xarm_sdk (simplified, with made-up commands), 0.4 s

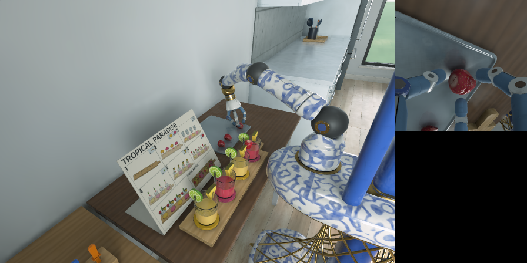R 513 -277 38, -38 3 -92, -92 6 38, 46, tips 0 -31 146, 27 15 147, -27 15 146. Base. Camera 51 805 691, 49 -70 -52, -83 -56 -4
arm.set_servo_cartesian([512.6, -276.5, 38.5, 157.6, 0.2, -94.0])
arm.set_gripper_position(276)
arm.move_thumb(0.0, -31.3, 146.2)
arm.move_index(27.0, 15.1, 146.9)
arm.move_middle(-26.9, 15.5, 146.4)
base.move(0.0, 0.0, 0.0)

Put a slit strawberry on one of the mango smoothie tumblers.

arm.set_servo_cartesian([511.0, -275.7, 34.7, 157.8, 0.1, -93.9])
arm.set_gripper_position(275)
arm.move_index(26.3, 15.5, 146.8)
arm.move_middle(-26.1, 14.7, 146.3)
base.move(0.1, 0.1, 0.0)
